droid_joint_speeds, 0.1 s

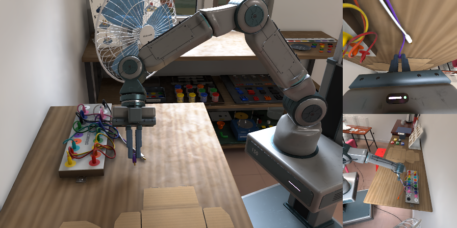R joints 22 34 14 86 37 60 73, 661 12 41, 22 60 -77, -97 24 -9, 9. Torso joints 303. Camera 869 646 545, -38 -78 -50, -90 43 2

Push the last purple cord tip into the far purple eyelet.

[-0.30, 0.04, -0.24, -0.68, -1.03, 0.21, -0.49, 1.00, 0.000]
